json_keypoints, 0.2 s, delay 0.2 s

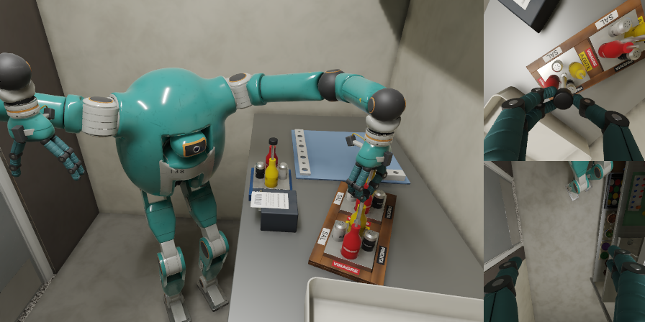R 271 -387 286, 0 0 -100, 50 87 0, 126, tips 0 -75 146, 12 74 147, -12 74 147. L 616 299 209, 0 0 -100, -2 100 0, 20, tips 0 19 145, 12 -19 146, -12 -18 146. Base. Camera 1045 -288 707, -75 41 -53, 48 88 0
{"right": {"points": [270.0, -386.4, 405.7, 234.0, -449.8, 285.6, 307.1, -323.4, 285.7], "thumb": [0.0, -74.9, 145.6], "index": [11.5, 73.6, 146.7], "middle": [-11.5, 73.6, 146.7]}, "left": {"points": [615.5, 299.0, 328.7, 615.2, 319.7, 208.8, 616.1, 279.2, 208.6], "thumb": [0.0, 19.2, 145.2], "index": [11.5, -18.9, 146.4], "middle": [-11.5, -17.8, 146.4]}, "base": [0.0, 0.0, 0.000]}

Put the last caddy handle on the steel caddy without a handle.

{"right": {"points": [270.1, -386.4, 405.6, 234.1, -449.8, 285.6, 307.2, -323.4, 285.7]}, "left": {"points": [615.0, 300.6, 326.5, 615.5, 313.4, 206.5, 616.1, 287.8, 206.5], "thumb": [0.0, 4.4, 139.3], "index": [11.5, -7.7, 142.9], "middle": [-11.5, -6.9, 142.3]}, "base": [0.1, -0.1, 0.000]}
